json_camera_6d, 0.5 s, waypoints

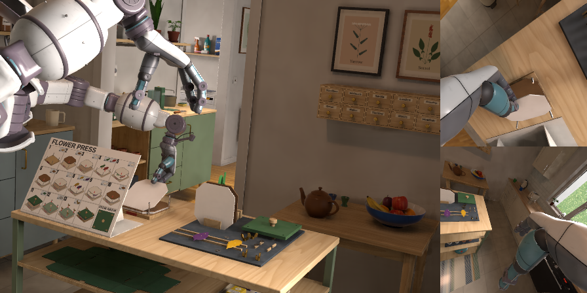R -124 -98 1309, -7 98 18, 94 1 34, 119, tips 21 -14 152, 30 130 154, 6 130 155. L -260 141 2288, -47 63 -61, -6 -71 -70, 0, tips 22 -50 153, 25 -68 154, 9 -56 79. Base. Camera 687, 8 -98 -18
{"right": {"position": [-0.124, -0.098, 1.309], "rotation": [-0.329, -0.191, 0.925, 0.942, 0.007, 0.337], "gripper": 0.119, "thumb": [0.021, -0.014, 0.152], "index": [0.030, 0.130, 0.154], "middle": [0.006, 0.130, 0.155]}, "left": {"position": [-0.260, 0.141, 2.288], "rotation": [0.879, 0.295, -0.376, -0.059, -0.715, -0.697], "gripper": 0.000, "thumb": [0.022, -0.050, 0.153], "index": [0.025, -0.068, 0.154], "middle": [0.009, -0.056, 0.079]}, "base": [0.000, 0.000, 0.000]}

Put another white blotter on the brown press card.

{"right": {"position": [-0.124, -0.098, 1.309], "rotation": [-0.329, -0.191, 0.925, 0.942, 0.007, 0.337], "gripper": 0.119, "thumb": [0.021, -0.014, 0.152], "index": [0.030, 0.130, 0.154], "middle": [0.006, 0.130, 0.155]}, "left": {"position": [-0.260, 0.145, 2.289], "rotation": [0.879, 0.292, -0.376, -0.062, -0.713, -0.698], "gripper": 0.000, "thumb": [0.023, -0.054, 0.151], "index": [0.026, -0.064, 0.153], "middle": [0.009, -0.056, 0.079]}, "base": [0.000, 0.000, 0.000]}
